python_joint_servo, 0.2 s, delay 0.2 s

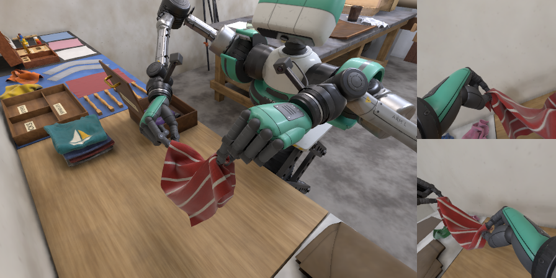R joints 144 40 -136 111 50 3 128, 534 20 286, -5 82 -56, 97 17 16, 0, tips 14 43 122, 17 53 124, 6 45 63, -10 42 56, -22 42 51. L joints 83 71 -46 127 50 -60 62, 548 198 380, 59 -27 -76, -79 -4 -61, 0, tips 15 -41 122, 17 -55 124, 7 -45 63, -10 -43 56, -22 -42 51. Torso joints 225. Base. Camera 749 384 641, -51 -59 -63, -75 66 0
right.servo_j([2.513, 0.698, -2.374, 1.941, 0.864, 0.049, 2.233])
right.gripper.move(0.000)
right.move_thumb(0.014, 0.043, 0.122)
right.move_index(0.017, 0.053, 0.124)
right.move_middle(0.006, 0.045, 0.063)
right.move_ring(-0.010, 0.042, 0.056)
right.move_little(-0.022, 0.042, 0.051)
left.servo_j([1.444, 1.237, -0.805, 2.213, 0.879, -1.045, 1.086])
left.gripper.move(0.000)
left.move_thumb(0.015, -0.041, 0.122)
left.move_index(0.017, -0.055, 0.124)
left.move_middle(0.007, -0.045, 0.063)
left.move_ring(-0.010, -0.043, 0.056)
left.move_little(-0.022, -0.042, 0.051)
torso.move(0.225)
base.move(0.000, 0.000, 0.000)

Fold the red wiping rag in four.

right.servo_j([2.708, 0.587, -2.493, 1.953, 0.870, -0.013, 2.244])
right.move_thumb(0.022, 0.080, 0.098)
right.move_index(0.025, 0.016, 0.098)
right.move_middle(0.006, 0.044, 0.063)
right.move_little(-0.021, 0.041, 0.052)
left.servo_j([1.369, 1.322, -0.800, 2.205, 0.979, -0.908, 1.055])
left.move_thumb(0.022, -0.079, 0.098)
left.move_index(0.025, -0.019, 0.100)
left.move_little(-0.021, -0.041, 0.052)
